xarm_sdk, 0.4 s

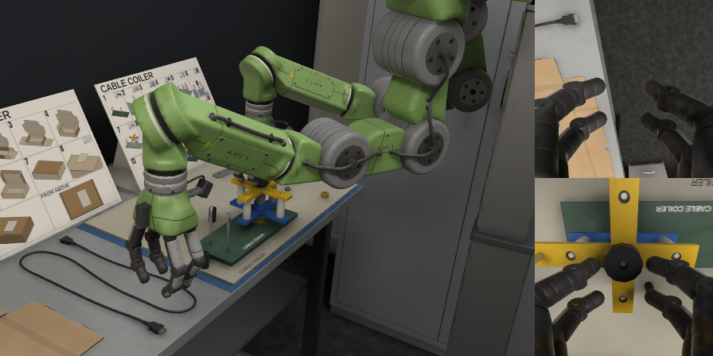R 436 14 137, 0 0 -100, 12 99 0, 42, tips 19 -29 146, 18 29 146, -18 29 146, -18 -28 146. L 336 565 202, 1 0 -100, -96 28 -1, 35, tips 18 25 147, 18 -25 147, -18 -25 147, -18 25 147. Base. Camera -95 1259 737, 34 -85 -41, -91 -40 7
right.set_servo_cartesian([436.1, 14.5, 136.8, -179.8, 0.0, 173.3])
right.set_gripper_position(280)
right.move_thumb(18.6, -29.0, 146.1)
right.move_index(18.4, 28.5, 146.1)
right.move_middle(-18.4, 28.6, 146.4)
right.move_ring(-18.4, -28.2, 146.2)
left.set_servo_cartesian([336.1, 565.4, 202.2, -179.6, 0.1, -106.5])
left.set_gripper_position(234)
left.move_thumb(18.2, 25.5, 146.7)
left.move_index(18.4, -25.3, 146.7)
left.move_middle(-18.4, -24.8, 146.6)
left.move_ring(-18.4, 24.9, 146.5)
base.move(0.0, 0.0, 0.0)

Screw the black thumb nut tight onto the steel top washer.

right.set_servo_cartesian([431.0, 30.1, 137.5, -180.0, -0.2, 224.0])
right.set_gripper_position(285)
right.move_thumb(18.5, -29.4, 146.0)
right.move_index(18.4, 28.9, 146.1)
right.move_middle(-18.4, 28.1, 146.1)
right.move_ring(-18.4, -28.4, 146.2)
left.set_servo_cartesian([336.2, 565.3, 202.4, -179.6, 0.1, -106.6])
left.set_gripper_position(237)
left.move_thumb(18.1, 25.3, 146.6)
left.move_index(18.4, -25.5, 146.5)
left.move_middle(-18.4, -24.2, 146.5)
left.move_ring(-18.4, 24.4, 146.7)
base.move(-0.1, 0.0, 0.0)
